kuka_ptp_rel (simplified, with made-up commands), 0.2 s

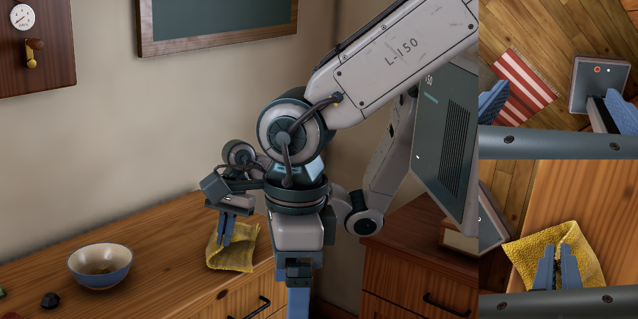R joints 11 18 111 -147 109 -54, 517 -285 69, 17 22 -96, 91 -41 7, 5. L joints -18 144 122 131 -48 25, 450 379 351, 0 0 -100, 0 -100 0, 110. Torso joints 821. Camera 533 936 730, -4 -94 -35, -100 4 1

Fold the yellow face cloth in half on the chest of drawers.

R: GRIP(5.4)
L: PTP_REL {A1 -0.05, A2 0.04, A3 -0.04, A4 0.05, A5 0.02, A6 -0.05}
